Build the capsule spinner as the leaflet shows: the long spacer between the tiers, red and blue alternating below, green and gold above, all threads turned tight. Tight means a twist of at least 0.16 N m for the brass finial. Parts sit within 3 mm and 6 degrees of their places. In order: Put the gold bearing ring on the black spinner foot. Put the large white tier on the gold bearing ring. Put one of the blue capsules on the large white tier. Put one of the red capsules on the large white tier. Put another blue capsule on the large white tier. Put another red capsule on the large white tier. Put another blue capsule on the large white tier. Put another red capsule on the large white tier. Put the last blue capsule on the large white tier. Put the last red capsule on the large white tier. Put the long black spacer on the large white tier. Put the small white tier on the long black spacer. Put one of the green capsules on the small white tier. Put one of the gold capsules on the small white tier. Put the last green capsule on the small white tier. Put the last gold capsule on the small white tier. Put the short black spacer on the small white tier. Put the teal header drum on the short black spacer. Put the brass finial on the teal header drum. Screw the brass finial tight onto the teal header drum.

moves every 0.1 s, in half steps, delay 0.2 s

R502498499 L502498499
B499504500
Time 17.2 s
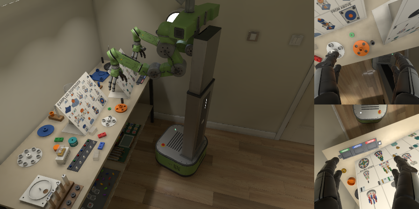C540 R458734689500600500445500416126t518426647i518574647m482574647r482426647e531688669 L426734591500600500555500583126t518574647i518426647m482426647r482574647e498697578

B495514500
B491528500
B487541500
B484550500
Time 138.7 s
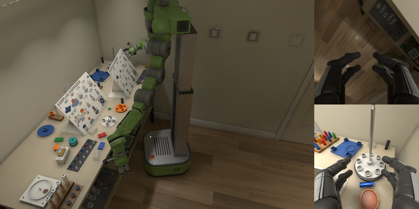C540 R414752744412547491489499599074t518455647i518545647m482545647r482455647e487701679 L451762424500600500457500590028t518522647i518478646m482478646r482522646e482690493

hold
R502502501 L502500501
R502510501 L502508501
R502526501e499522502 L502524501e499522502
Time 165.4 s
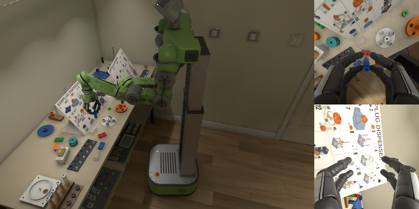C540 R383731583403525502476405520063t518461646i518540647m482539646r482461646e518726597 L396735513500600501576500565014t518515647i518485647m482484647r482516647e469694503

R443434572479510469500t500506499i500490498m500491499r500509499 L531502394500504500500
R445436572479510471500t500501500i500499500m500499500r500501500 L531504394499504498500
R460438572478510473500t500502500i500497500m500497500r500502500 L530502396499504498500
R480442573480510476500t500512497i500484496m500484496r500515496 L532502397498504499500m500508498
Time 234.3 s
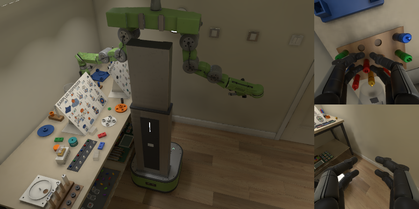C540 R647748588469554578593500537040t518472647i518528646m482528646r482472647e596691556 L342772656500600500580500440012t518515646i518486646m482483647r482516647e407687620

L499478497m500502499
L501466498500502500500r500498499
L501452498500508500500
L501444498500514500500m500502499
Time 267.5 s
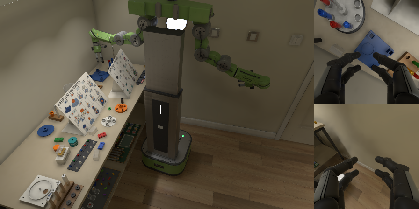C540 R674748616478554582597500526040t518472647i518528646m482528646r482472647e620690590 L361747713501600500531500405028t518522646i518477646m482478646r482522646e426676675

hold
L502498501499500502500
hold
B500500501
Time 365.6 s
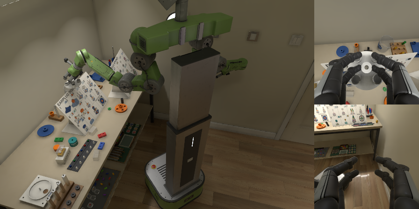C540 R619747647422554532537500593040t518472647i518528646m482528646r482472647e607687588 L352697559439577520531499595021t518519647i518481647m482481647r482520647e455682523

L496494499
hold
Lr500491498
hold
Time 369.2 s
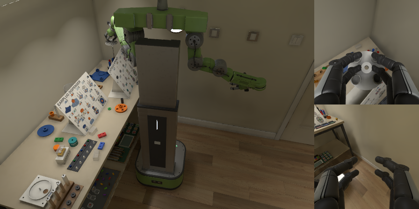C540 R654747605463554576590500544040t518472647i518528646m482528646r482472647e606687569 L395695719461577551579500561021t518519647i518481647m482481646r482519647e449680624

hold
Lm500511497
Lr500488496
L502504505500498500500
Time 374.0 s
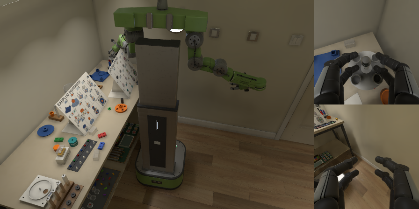C540 R654747605463554576590500544040t518472647i518528646m482528646r482472647e606686568 L390747748447576539561502579040t518528647i518472647m482473647r482527647e445685651

L499490497
L499478497
L498454499
L497432501500502500500
L494422503500506500500
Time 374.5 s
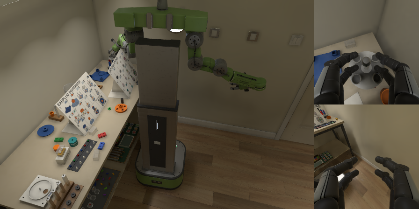C540 R654747605463554576590500544040t518472647i518528646m482528646r482472647e606686568 L390744747448576539561502579040t518528647i518472647m482472647r482528647e446684650

L486426508500512500500t500497500i500503500m500503500r500497500
L476436519498520499500t500495500i500505500m500505500r500495500
L469446527497528496500t500495500m500505500
L465450531497532496500t500499500i500502500m500502500r500499500
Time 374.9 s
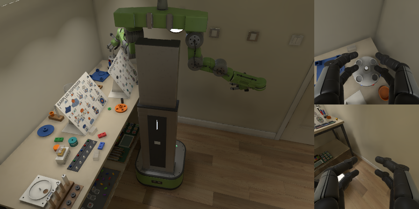C540 R654747604463554576590500544040t518472647i518528646m482528646r482472647e606686568 L388729749450576542566502575037t518527647i518473647m482473647r482527646e444679650

L462452532498534499500t500494498i500509497m500510497r500491497
L463452530498534499500t500499500i500502500m500501500r500499500
L464452528497532496500t500496499i500505499m500506499r500495499
L467456523497530496500t500502501i500497501m500497501r500503501
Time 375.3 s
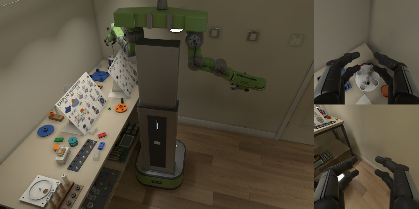C540 R654747605463554576590500544040t518472647i518528646m482528646r482472647e607686568 L381719756461577550581503558025t518521646i518479645m482480646r482520645e436671654

L468466512498526499500i500498501r500502501
L469488490498518499500
L470506467499508497500
L472520451497502496500
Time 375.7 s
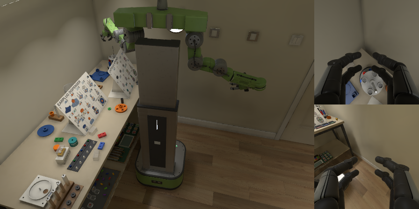C540 R654747605463554576590500544040t518472647i518528646m482528646r482472647e607686568 L375712760473579555591503541027t518522647i518479646m482479646r482521646e428663657

L471526445496500498500
L474528444496500498500
L474530444496498498500
L471530445
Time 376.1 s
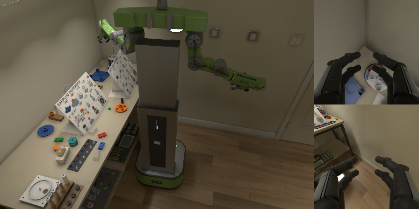C540 R654747604463554576590500544040t518472647i518528646m482528646r482472647e606686568 L369716751475580554592502539028t518522647i518478647m482479646r482522647e426668651

L471530445496498498500
L471528445
L473526446496500498500
L473528446496500498500
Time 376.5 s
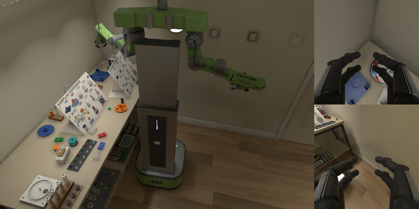C540 R654747605463554576590500544040t518472647i518528646m482528646r482472647e606686568 L364722740476582552592502540028t518522647i518478647m482479646r482522647e425673645

L473530446496498498500
L474530444496498498500
L472528443496498498500
L471528445
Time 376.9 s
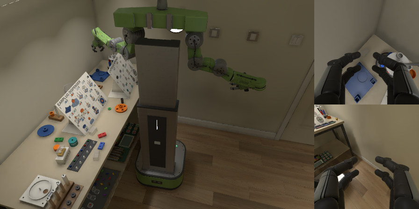C540 R654747605463554576590500544040t518472647i518528646m482528646r482472647e606686568 L358728729476583550591501541028t518522647i518478647m482479646r482522647e423677639

L473528446496500498500
L473528446496498498500
L474528444496498498500
L473528446
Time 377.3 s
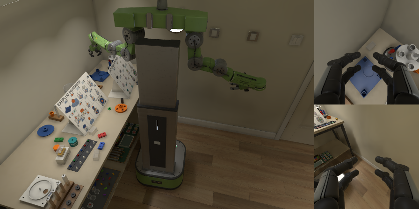C540 R654747605463554576590500544040t518472647i518528646m482528646r482472647e606686568 L352735718477585548591501541028t518522647i518478647m482479646r482522647e422680634

L472528443496498498500
L471528445
L471528445496498498500
L474530444
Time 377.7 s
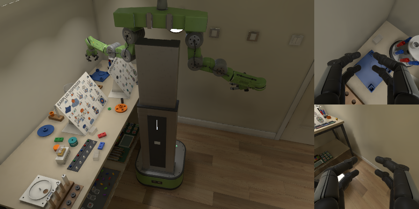C540 R654747605463554576590500544040t518472647i518528646m482528646r482472647e606686569 L347741706478586546591501542028t518522647i518478647m482479646r482522647e420682629

L474528444497500496500
L474530444496500498500
L471526445496498498500
L473530446496498498500
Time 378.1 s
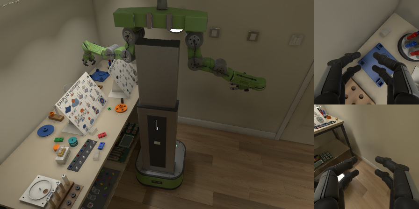C540 R654747605463554576590500544040t518472647i518528646m482528646r482472647e606686569 L341747695479587544591500542028t518522647i518478647m482479646r482522647e417684625

L473528446496498498500
L473528446
L474528444496498498500
L473528446
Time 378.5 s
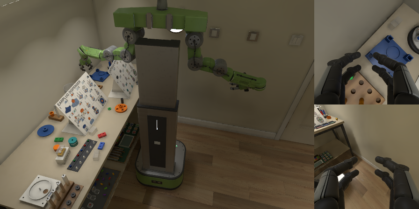C540 R654747605463554576590500544040t518472647i518528646m482528646r482472647e607686569 L335753684480588542590500544028t518522647i518478647m482479646r482522647e414685621

L473524449498498499500
L479522459498498499500
L486514472
L494508483497500501500
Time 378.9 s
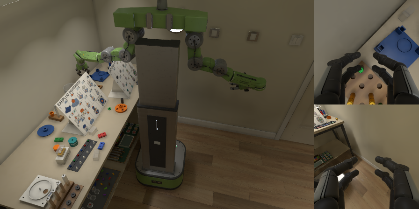C540 R654747605463554576590500544040t518472647i518528646m482528646r482472647e607686569 L330759674481589541590499545028t518522647i518478647m482479646r482522647e410685618

L496502491
hold
hold
hold
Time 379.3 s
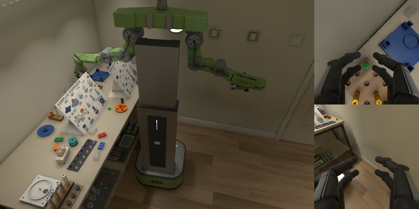C540 R654747604463554576590500544040t518472647i518528646m482528646r482472647e606686569 L328761671480590540589500545028t518522647i518478647m482479646r482522647e409685617

hold
hold
L503498499
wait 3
L501506498
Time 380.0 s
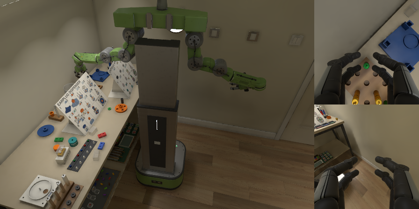C540 R654747605463554576590500544040t518472647i518528646m482528646r482472647e606686569 L328760671480590539589500545028t518522647i518478647m482479646r482522647e410685617

L501514498
L502524496
L501530498
L503532499
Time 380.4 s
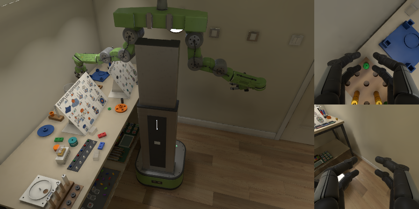C540 R654747604463554576590500544040t518472647i518528646m482528646r482472647e606686569 L329763671480590539589500545028t518522647i518478647m482479646r482522647e409686617

L501526498
L501520498
L501512498
hold
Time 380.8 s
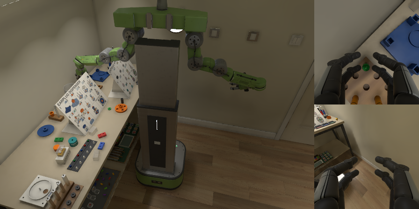C540 R654747605463554576590500544040t518472647i518528646m482528646r482472647e606686569 L329769670481590539589500545028t518522647i518478647m482479646r482522647e408687618

hold
Lt500497500i500503500m500502500r500497500
Lt500495500i500505500m500504500r500495500
Lt500495500i500505500
Lt500496500i500505500m500504500r500495500
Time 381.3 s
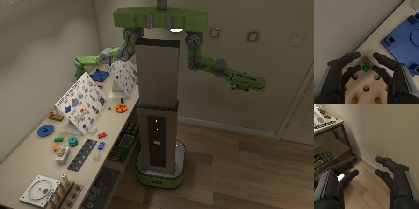C540 R654747604463554576590500544040t518472647i518528646m482528646r482472647e606686569 L329770670480590539589500545025t518521647i518479647m482479646r482521647e408687618

Lt500497499i500505499m500504499r500495499
Lt500491496i500514495m500513495r500486495
Lt500486494i500520491m500521491r500479491
Lt500489496i500516493m500519493r500481492
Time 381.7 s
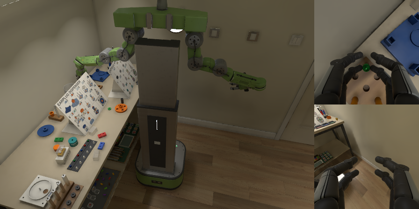C540 R654747605463554576590500544040t518472647i518528646m482528646r482472647e606686569 L329770670480590539589500545014t518516646i518485646m482483646r482516647e408687618

Lt500506503i500491504m500501501r500501501
hold
Lt500507503m500501501
hold
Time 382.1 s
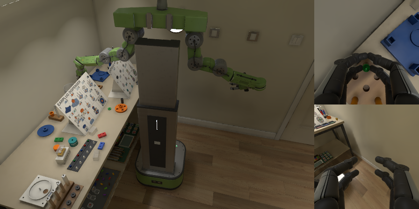C540 R654747605463554576590500544040t518472647i518528646m482528646r482472647e606686569 L329770670480590539589500545001t518510644i518493644m482483647r482516647e408687618

hold
L501496498m500503499r500498499
L501490498
L498478499
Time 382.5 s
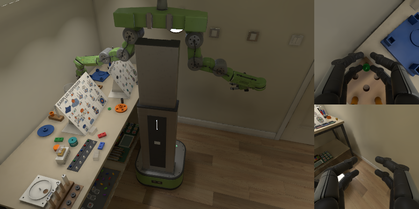C540 R654747604463554576590500544040t518472647i518528646m482528646r482472647e606686569 L329769670480590539589500545013t518515647i518485647m482483647r482517647e408687618

L499462502500500500500m500503499
L510450508498502499500r500497499
L521438516498506499500m500504499
L535430528500510500500
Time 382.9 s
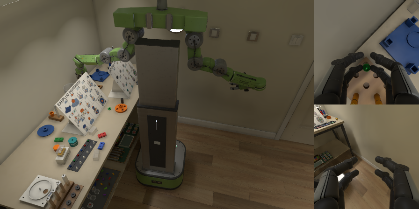C540 R654747605463554576590500544040t518472647i518528646m482528646r482472647e606686569 L329763671480590539590500544014t518515647i518485647m482484647r482517647e410686618

L546426537501512498500r500496499e534494505
L552424542501512498500m500504498e533494507
L551424544501514498500
L551426544501514498500r500495499
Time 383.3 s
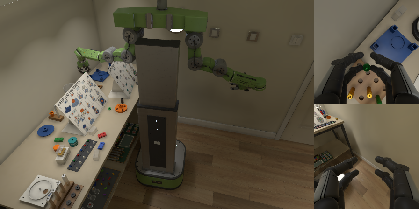C540 R654747605463554576590500544040t518472647i518528646m482528646r482472647e607686569 L338748678483590540593500538014t518515647i518485647m482484647r482517647e417684618

L551426544501514498500
L550426541498514499500
L547430539498514499500r500495498
L537444532501512498500m500505499
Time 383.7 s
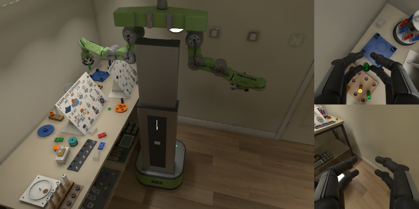C540 R654747605463554576590500544040t518472647i518528646m482528646r482472647e607686569 L348733687487590542596501529014t518515647i518485647m482484647r482516647e422680620

L527462522r500495498
L513482509501504498500r500495498
hold
hold
